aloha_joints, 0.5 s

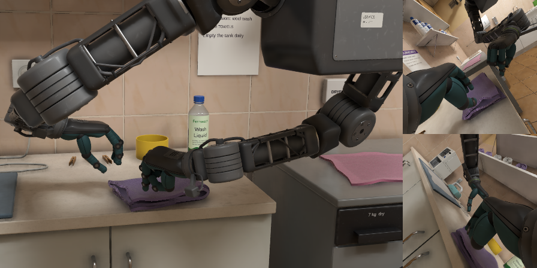R joints 23 -8 -97 80 -52 -74 75, 323 253 68, 63 7 -77, 66 47 58, 0, tips 21 44 80, 17 47 124, 6 44 75, -10 40 66. L joints 21 54 -35 77 123 -83 -102, 434 296 98, -7 -45 -89, 12 88 -45, 21, tips 15 -29 124, 21 -65 125, 4 -65 125, -12 -65 121. Torso joints 476. Base. Camera -762 771 463, 83 -50 -22, -51 -86 3
[0.374, 0.940, -0.608, 1.351, 2.149, -1.451, -1.777, 0.22, 0.015, -0.029, 0.124, 0.021, -0.065, 0.125, 0.004, -0.065, 0.125, -0.012, -0.065, 0.121, 0.394, -0.143, -1.690, 1.400, -0.901, -1.296, 1.306, 0.00, 0.021, 0.044, 0.080, 0.017, 0.047, 0.124, 0.006, 0.044, 0.075, -0.010, 0.040, 0.066, 0.476, 0.000, 0.000, 0.000]

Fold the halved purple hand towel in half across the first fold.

[0.374, 0.989, -0.600, 1.441, 2.116, -1.415, -1.711, 0.22, 0.015, -0.028, 0.124, 0.021, -0.065, 0.125, 0.004, -0.065, 0.126, -0.012, -0.065, 0.121, 0.394, -0.141, -1.690, 1.404, -0.901, -1.298, 1.305, 0.00, 0.021, 0.044, 0.080, 0.017, 0.047, 0.125, 0.006, 0.044, 0.075, -0.010, 0.040, 0.066, 0.476, 0.000, 0.000, 0.000]
